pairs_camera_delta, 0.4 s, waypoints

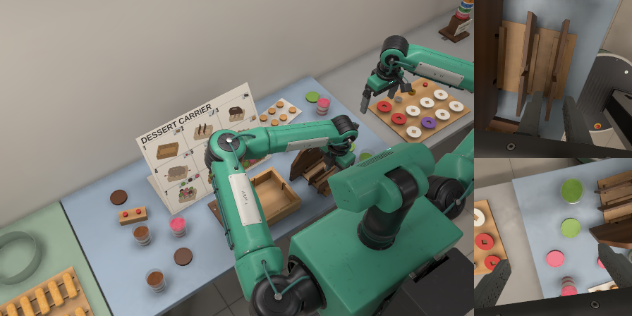R 460 -183 1410, 3 60 80, -84 44 -30, 110. L 317 43 1430, 3 60 80, 64 60 -48, 26. Base. Camera 1280, -3 -60 -80

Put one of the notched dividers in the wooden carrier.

R: position x=+0 y=+0 z=+0 rotation rx=+0.1 ry=+0.0 rz=+0.0 | L: position x=+0 y=+36 z=+48 rotation rx=+0.1 ry=-0.1 rz=+0.7 | base forward=+0 left=+0 turn_left=+0.0
